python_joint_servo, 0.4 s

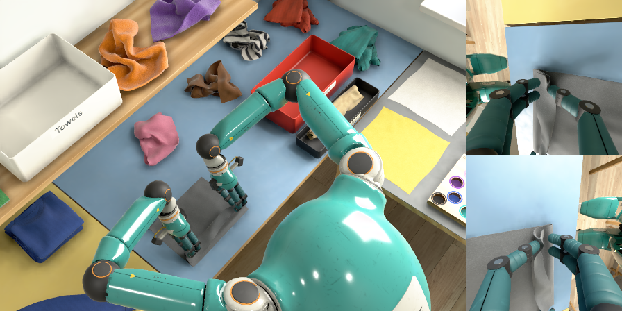R joints 113 51 -86 106 -69 82 76, 393 -69 38, -36 0 -93, -93 0 36, 13, tips 0 -16 146, 12 14 147, -12 14 147. L joints 112 61 -87 111 -70 82 70, 397 129 38, -34 0 -94, 94 0 -34, 12, tips 0 15 146, 12 -14 147, -12 -14 147. Torso joints 361. Base. Camera -251 590 1614, 40 -41 -82, -75 -65 -4
right.servo_j([1.975, 0.892, -1.503, 1.843, -1.210, 1.431, 1.320])
right.gripper.move(0.013)
right.move_thumb(0.000, -0.016, 0.146)
right.move_index(0.012, 0.014, 0.147)
right.move_middle(-0.012, 0.014, 0.147)
left.servo_j([1.956, 1.068, -1.525, 1.929, -1.228, 1.424, 1.225])
left.gripper.move(0.012)
left.move_thumb(0.000, 0.015, 0.146)
left.move_index(0.012, -0.014, 0.147)
left.move_middle(-0.012, -0.014, 0.147)
torso.move(0.361)
base.move(0.000, 0.000, 0.000)

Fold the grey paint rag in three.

right.servo_j([1.976, 0.895, -1.503, 1.849, -1.219, 1.424, 1.326])
right.gripper.move(0.016)
right.move_thumb(0.000, -0.017, 0.145)
right.move_index(0.012, 0.016, 0.147)
right.move_middle(-0.012, 0.015, 0.147)
left.servo_j([1.955, 1.070, -1.526, 1.937, -1.241, 1.416, 1.230])
left.gripper.move(0.016)
left.move_thumb(0.000, 0.017, 0.145)
left.move_index(0.012, -0.015, 0.147)
left.move_middle(-0.012, -0.015, 0.147)
